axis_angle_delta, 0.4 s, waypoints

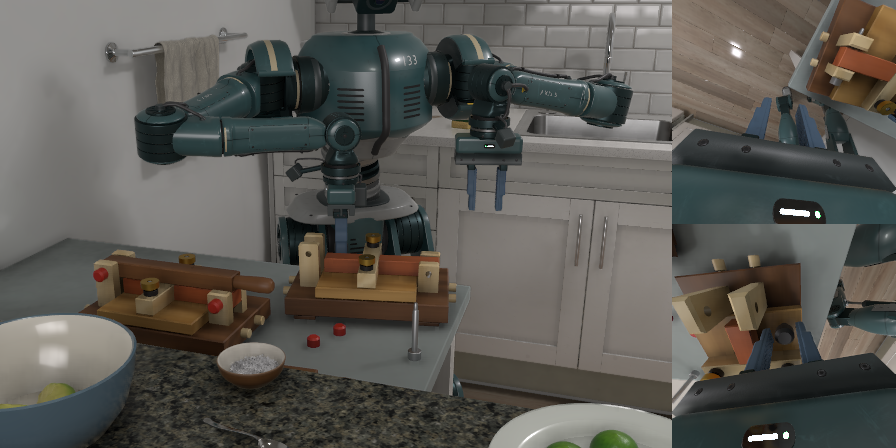R 318 -140 85, -1 0 -100, -96 28 1, 33. L 400 100 167, 0 0 -100, -37 -93 0, 35. Base. Camera 1537 -494 543, -91 26 -31, 27 96 -1

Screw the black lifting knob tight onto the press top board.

right position: 0.0 0.0 0.0; rotation: -0.54 -0.01 0.84 0.1; gripper: 2.8
left position: 0.0 -0.1 0.0
base: 0.0 0.0 0.0
